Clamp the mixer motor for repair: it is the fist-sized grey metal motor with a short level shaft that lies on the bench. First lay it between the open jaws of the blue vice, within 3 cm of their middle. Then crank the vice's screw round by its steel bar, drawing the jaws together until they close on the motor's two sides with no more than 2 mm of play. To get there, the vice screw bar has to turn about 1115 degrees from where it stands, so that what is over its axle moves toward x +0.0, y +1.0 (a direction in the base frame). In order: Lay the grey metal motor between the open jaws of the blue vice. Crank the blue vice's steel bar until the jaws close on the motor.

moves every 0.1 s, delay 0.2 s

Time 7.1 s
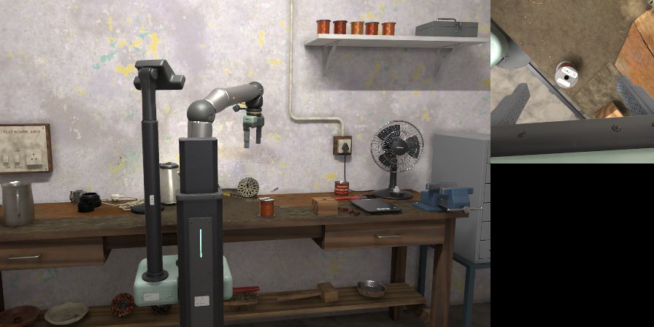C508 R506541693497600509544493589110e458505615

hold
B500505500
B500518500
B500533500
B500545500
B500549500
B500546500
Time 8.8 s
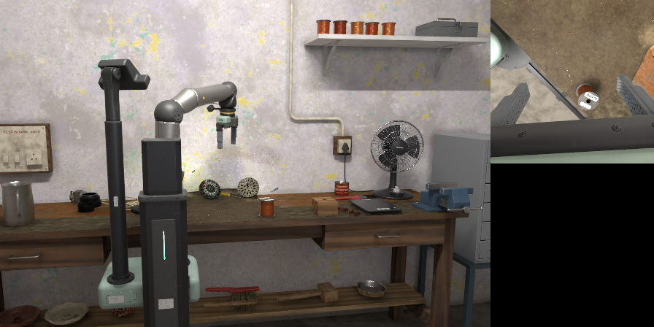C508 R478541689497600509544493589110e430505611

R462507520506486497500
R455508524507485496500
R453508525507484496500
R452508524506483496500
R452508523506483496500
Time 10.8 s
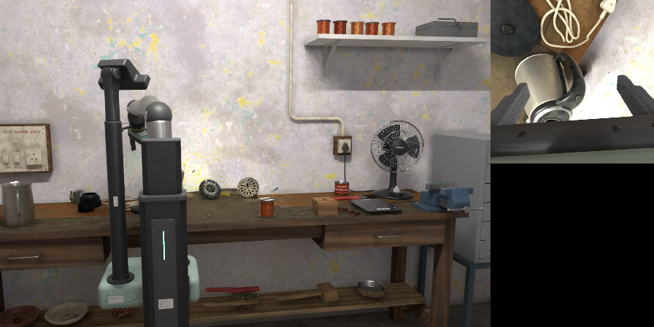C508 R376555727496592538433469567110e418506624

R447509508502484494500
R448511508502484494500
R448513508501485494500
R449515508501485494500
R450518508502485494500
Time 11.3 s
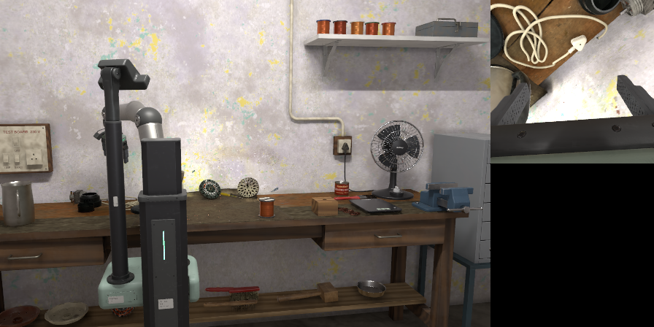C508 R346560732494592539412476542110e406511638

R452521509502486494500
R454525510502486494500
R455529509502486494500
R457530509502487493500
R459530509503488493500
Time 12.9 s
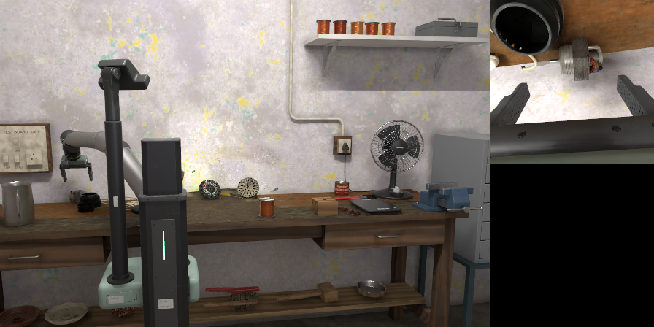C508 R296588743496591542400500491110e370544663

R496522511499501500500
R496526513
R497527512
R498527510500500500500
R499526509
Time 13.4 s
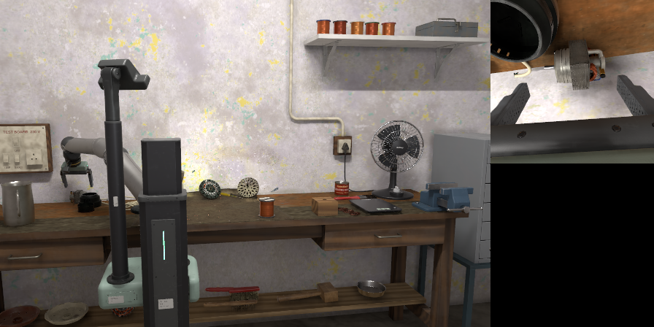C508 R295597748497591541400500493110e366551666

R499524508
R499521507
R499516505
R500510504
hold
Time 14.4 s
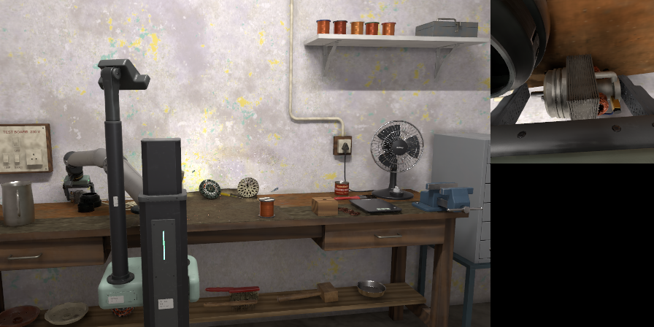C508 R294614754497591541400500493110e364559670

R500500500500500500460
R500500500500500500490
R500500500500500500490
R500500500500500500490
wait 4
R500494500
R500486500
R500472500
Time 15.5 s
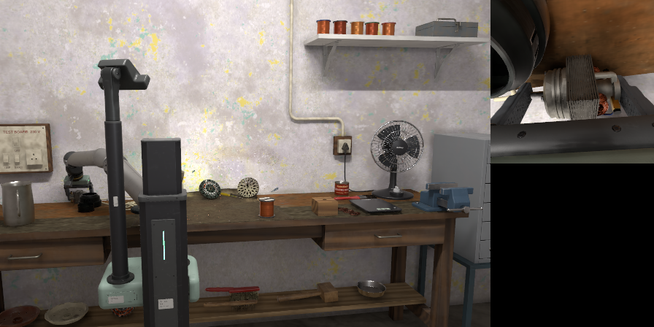C508 R294614754497591541400500493101e364559670

R500461499
R502455497
R506453496
R512453493
R518455491
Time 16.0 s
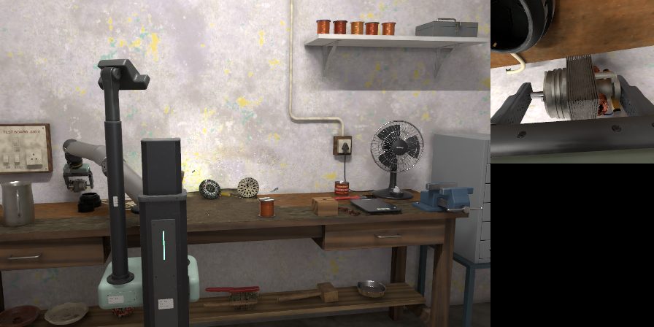C508 R295597753497591541400500492101e363560670

R523456489
R523461488
R518470489
R512481493
R506491497
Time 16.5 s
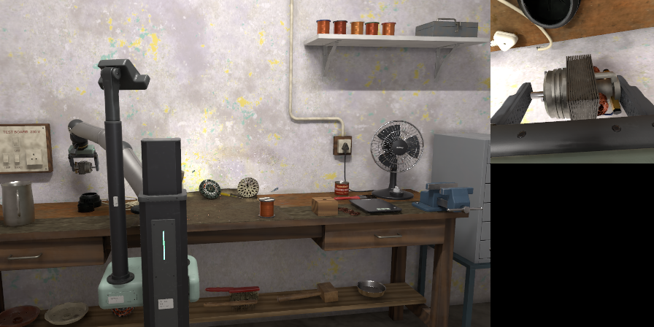C508 R305575748497591541400500493101e371545665

hold
hold
R507495497
R516491494
R530484490500501501500
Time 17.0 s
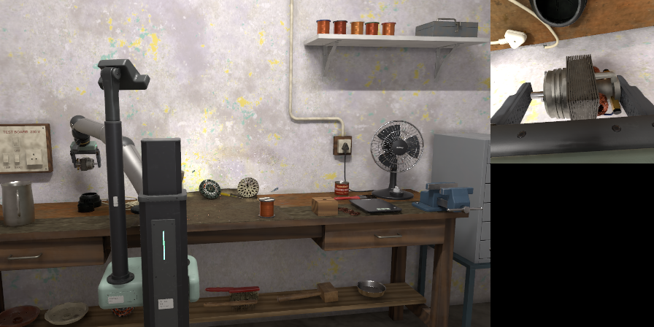C508 R307572746497591541400500493101e374540663

R540481487
R547479486500501500500
R549480486500501500500
R551481487500501500500
R551481488500501500500
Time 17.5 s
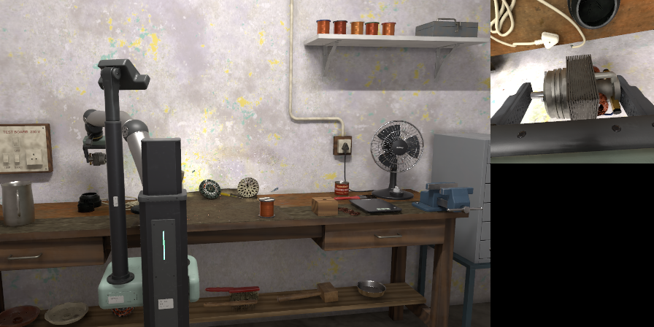C508 R325565741497591541400500494101e390523654

R552484491500502500500
R553486492
R553487494500501500500
R553488496500502500500
R554490497
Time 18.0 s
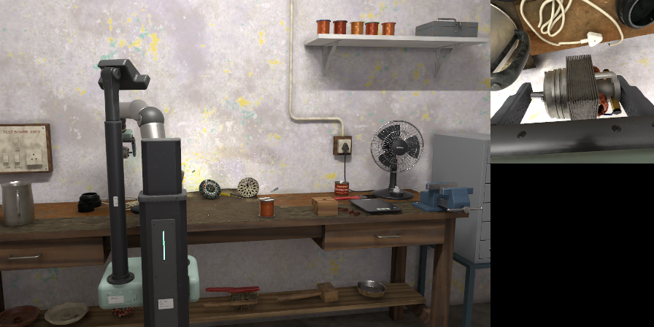C508 R356556735498591541400499496101e408511638

R555492498500501500500
R555493500500502500500
R554494501
R554495502500501499500
R555496503500502499500
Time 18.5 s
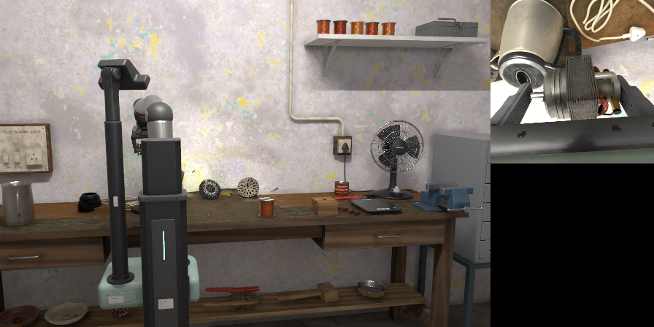C508 R387552733499591541400499499101e419506626

R554497504
R554498504500501500500
R554498504500502500500
R555498505
R554499505499502500500
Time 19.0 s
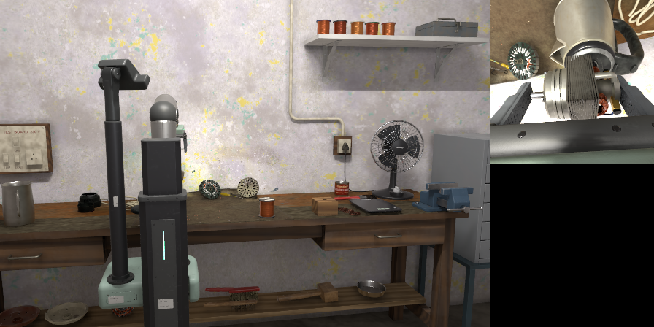C508 R417552735500591541400500501101e424505621

R554499505
R554498505500501500500
R555498504500502500500
R555498503
R554499501500501500500
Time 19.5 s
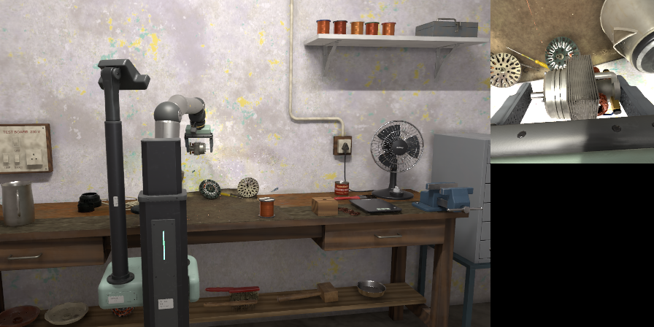C508 R447552738501592540400500504101e427506625

R554499498500502500500
R554499494
R553500489500502500500
R552499485500502500500
R549500479500502500500
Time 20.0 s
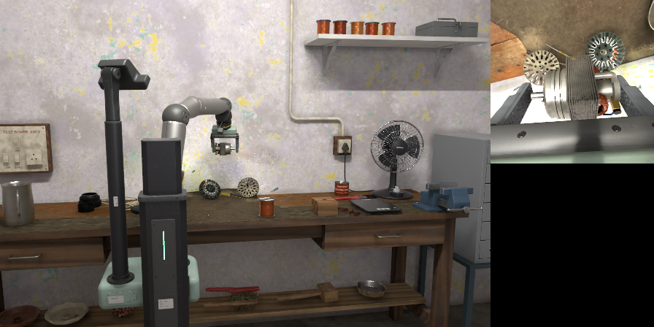C508 R478553736502592539400499507101e433508633

R547501473500502499500
R543500467500502499500
R539501463500502500500
R534501458500502500500
R529501454500502500500
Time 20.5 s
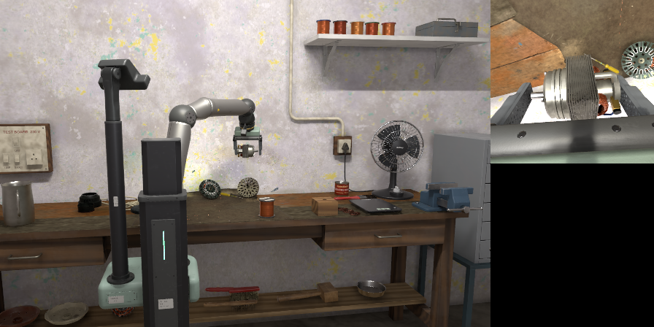C508 R504554722504592539401500510101e439509634

R524501452501502500500
R522502450500502500500
R520501449500502500500
R519501449
R518502449500502500500
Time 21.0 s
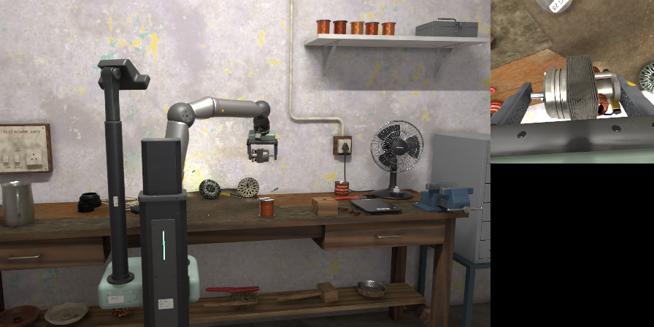C508 R517556698506592539401500514101e439507624

R518502449
R517501450500502500500
R516501454
R512500466
R507500479500501500500
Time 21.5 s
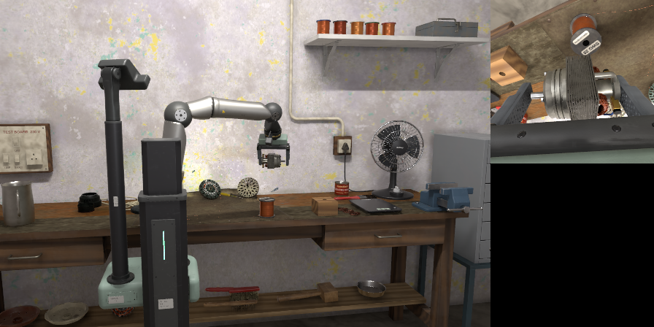C508 R528558667507592540401500517101e437506617

R503499490
hold
hold
hold
B500499500
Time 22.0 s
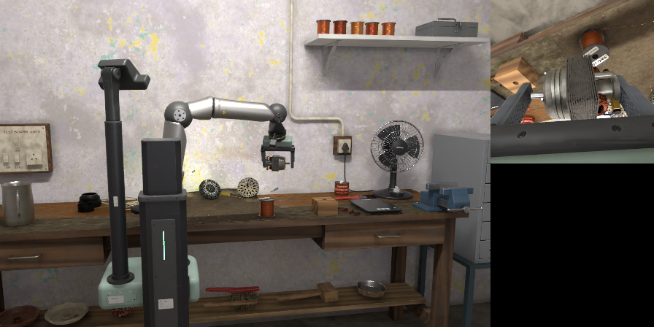C508 R531559659507592540402500518101e438506616

B500496500
B500490500
B500483500
B500477500
B500471500
B500464500
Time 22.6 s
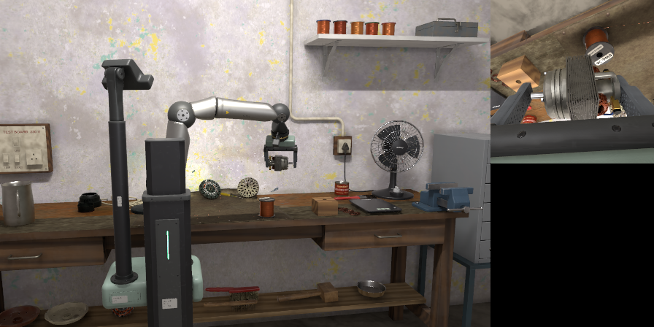C508 R535559660508592540402500518101e442506616

B500458500
B500453500
B500448500
B500443500
B500440500
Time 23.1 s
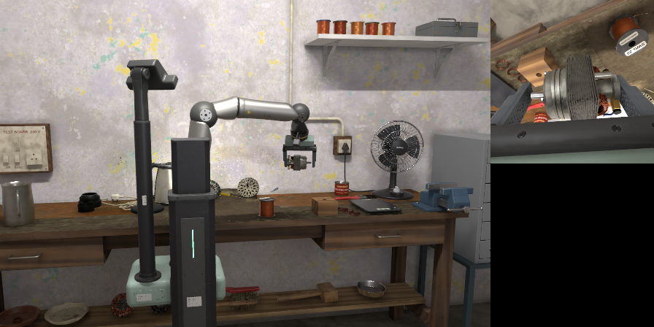C508 R555559663508592539402500518101e463506619

B500437500
B500434500
B500431500
B500430501
B500430501
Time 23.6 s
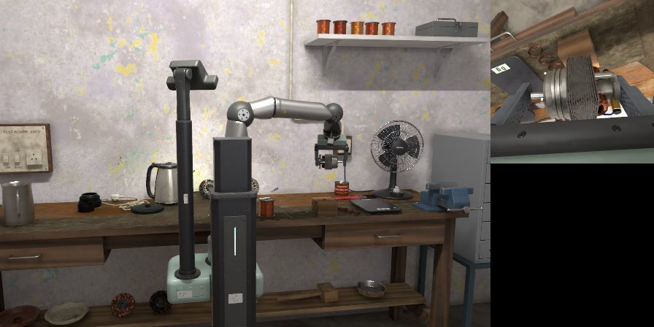C508 R589559668508592539402500518101e497506624

B500430500
B500430500
B499431500
B499433500
B500435500
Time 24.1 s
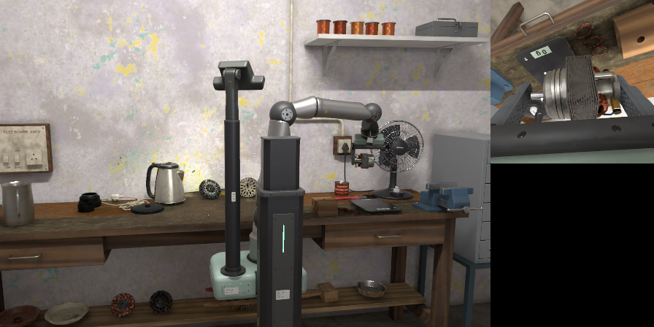C508 R628559674507592539402500518101e535506630

B500439500
B500443500
B500447500
B500451500
B500456500
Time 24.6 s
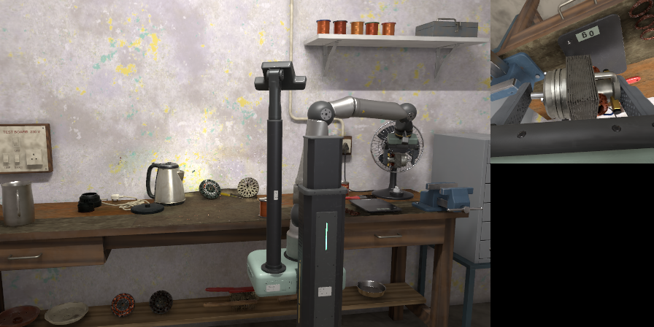C508 R663559679507592539402500518101e570506635

B500462500
B500469500
B500475500
B500481500
B500488500
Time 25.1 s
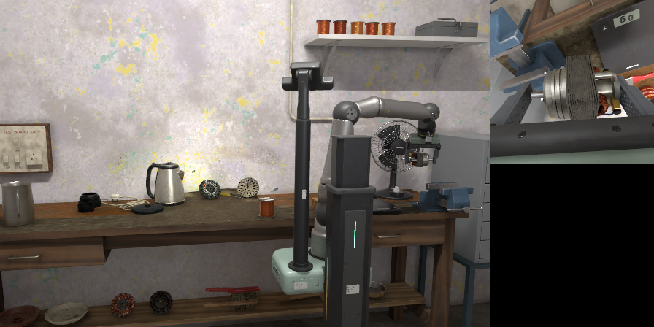C508 R686559682507592539402500518101e593506638

B500495500
hold
hold
R506501502500498500500
R515504505500496500500
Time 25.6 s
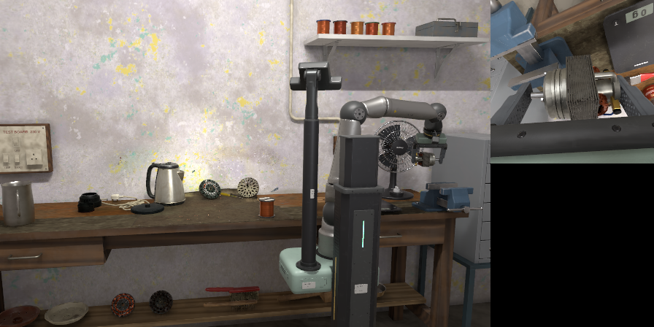C508 R691559683507592540402500518101e599506639

R528509510500493500500
R537512513501490500500
R543516516501488501500
R544517516500488500500
R542520515500489499500
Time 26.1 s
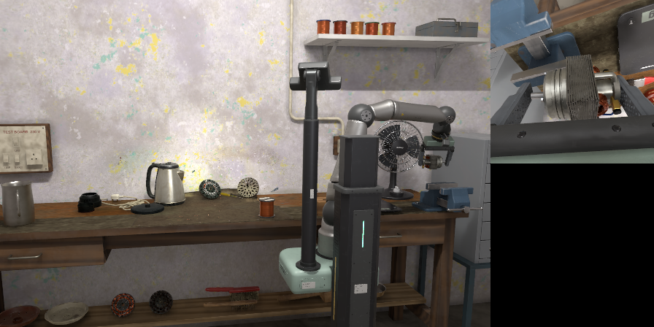C508 R703563687503592540400500507101e612510649

R535523512501490500500
R524527508501493500500
R514530505500497500500
R505530502500499500500
R501530500
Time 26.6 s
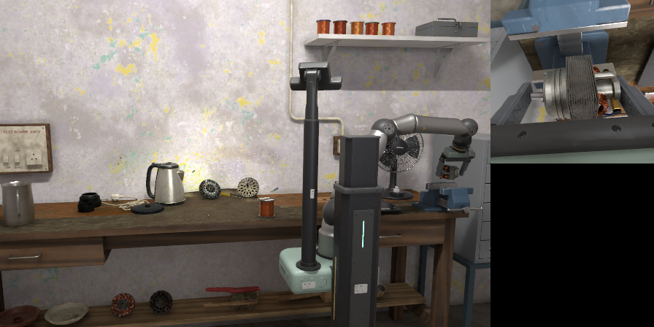C508 R724577694494591540401499487101e637524660

R499526499
R499521499
R499516499
R499512499
R499508499
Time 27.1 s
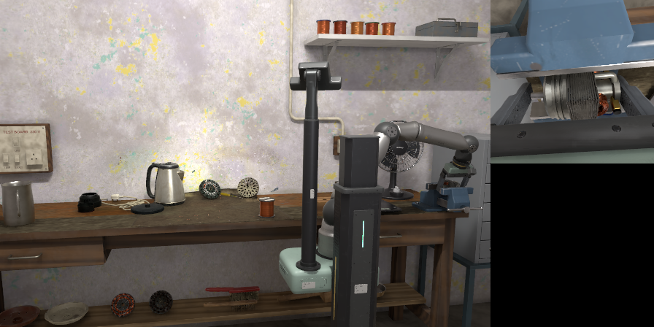C508 R725592695494591540401499486101e639527662

R500504500
hold
hold
hold
R500498499
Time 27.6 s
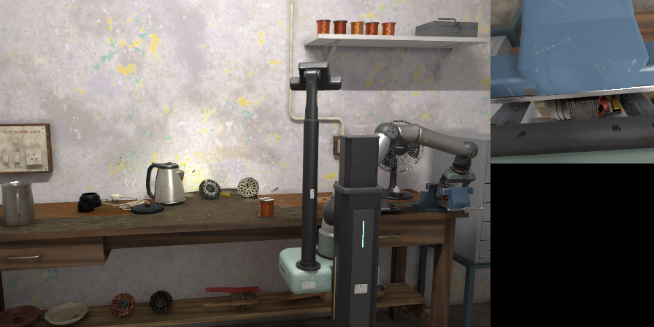C508 R725598695494591540401499486101e640527662

R500500499500500500514
hold
hold
R500501500500500500500
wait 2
R500494499502500500500
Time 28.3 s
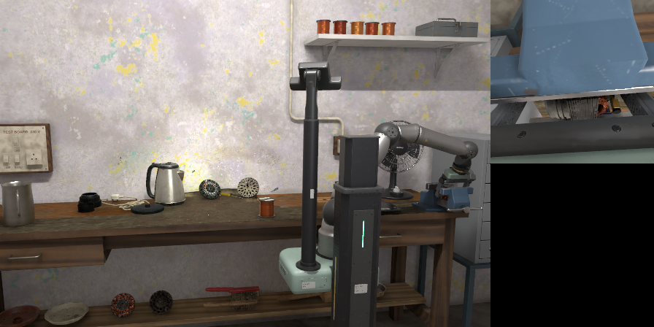C508 R725598694494591540401500486110e640527662

R500486498504500500500
R500475496507500501500
R500468494510500502500
R499466489513501502500
R496469486514501502500
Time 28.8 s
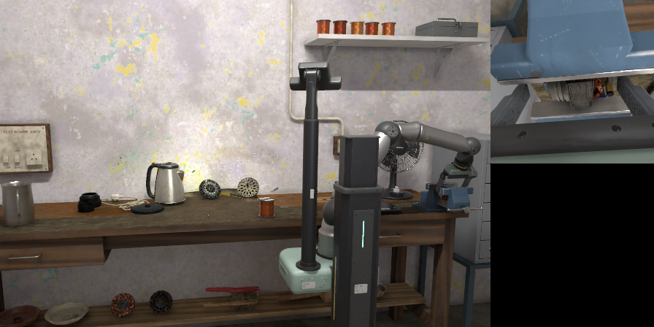C508 R725592694494589546401500486110e640526659

R492478481516503501500
R489488476517505501460
R487495473517505502460
R487500472516505502460
R487503472516505501460
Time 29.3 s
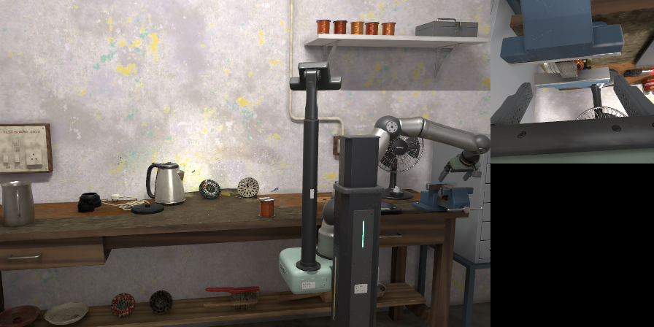C508 R721578683495570571400502492087e636520648

R487504474516506501460
R489508477517506501467
R490514480517505500500e507503491
R494521485516504500500
R496526490516504500500
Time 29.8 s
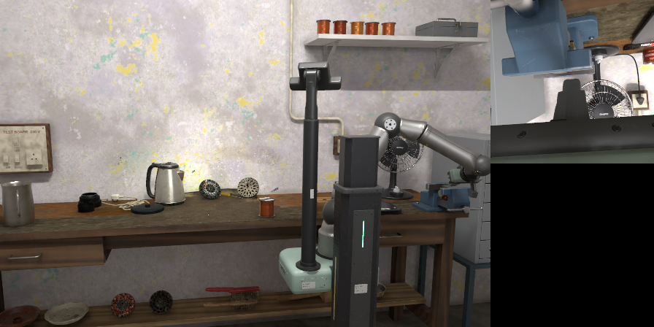C508 R714580670503547588400501502000e632517638

R498530494515504500500
R499531498513503499500
R500524500509502499500
R500515500506502500500
R500507500
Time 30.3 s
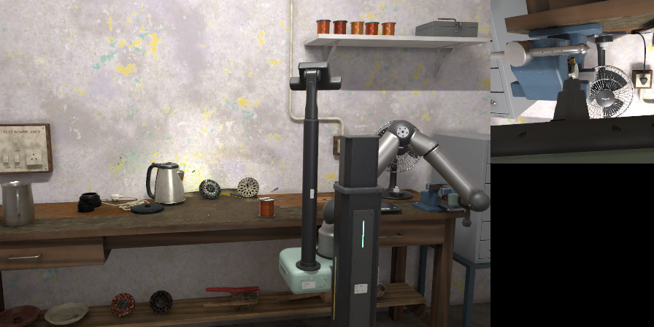C508 R712594665510519598401501510000e643524634

R501503500
hold
hold
R498508499500499500500
R496517499
R499526500
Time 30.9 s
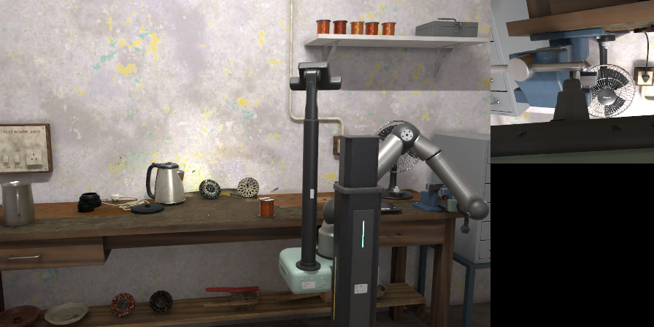C508 R712599665512514598401500512000e647527633

R504532502
R517539504500500501500
R530538506
R543526508
R549509508
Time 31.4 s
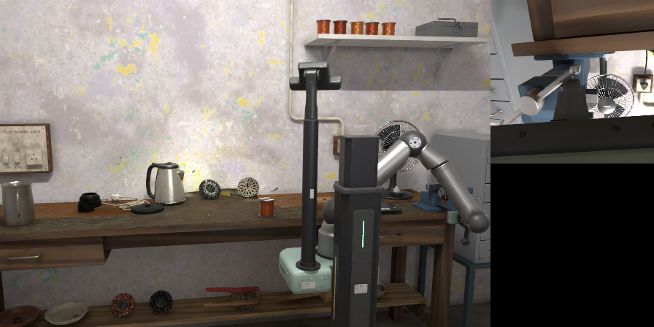C508 R715613665511513599401500511000e656536633

R547487508
R541470507
R525455504
R507448502
R486450499
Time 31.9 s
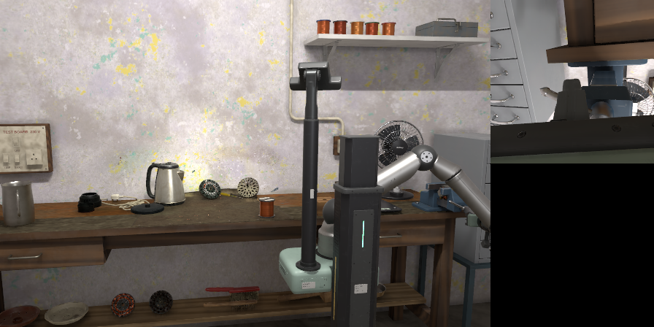C508 R737613669510514599401500510000e665547633

R468456497
R455476495
R450496494
R453517495
R463533496
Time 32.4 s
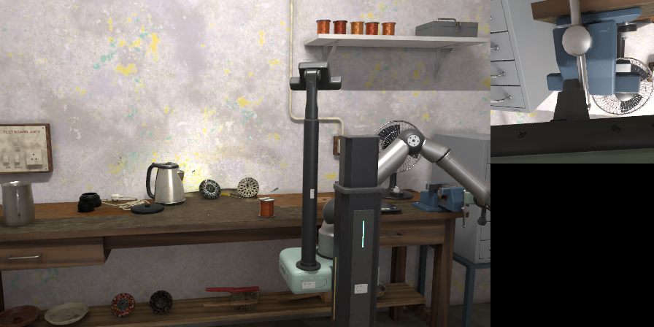C508 R727592668512514598401500512000e651530633

R480546498
R498551500
R519549503
R534540506
R545521507
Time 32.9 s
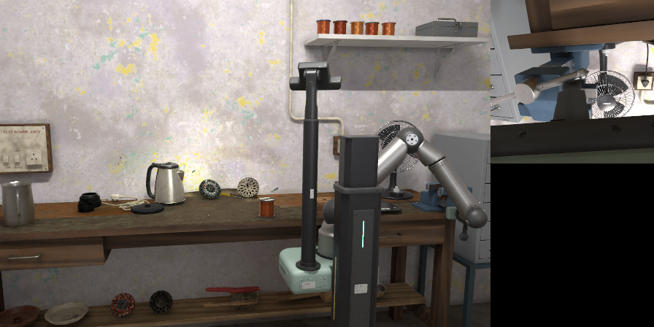C508 R713609667512513598401501512000e653532633

R550502508
R546480507
R537465506e499499505
R519453503
R500449501
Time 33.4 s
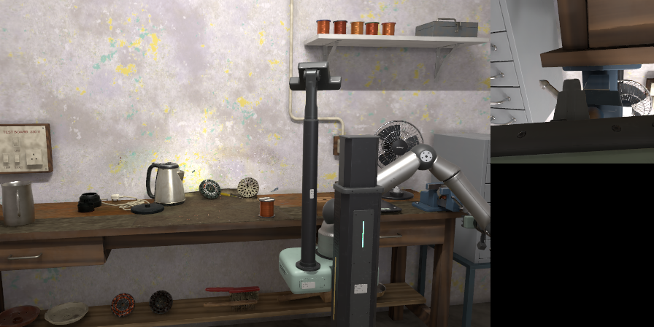C508 R734615670510513599401500510000e665546633

R481451498
R464462496
R453483494
R450503494
R455523495
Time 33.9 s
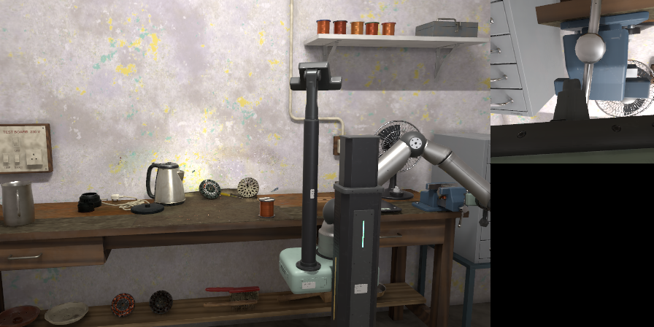C508 R733594670511514598401500512000e653532634

R468540496
R487549498
R505551501
R524545504
R538535506
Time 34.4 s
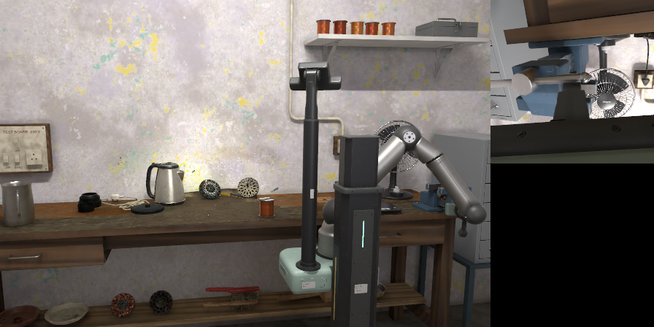C508 R712606668512513598401501512000e651530634

R548514508
R550495508
R544474507
R532461505
R512451502
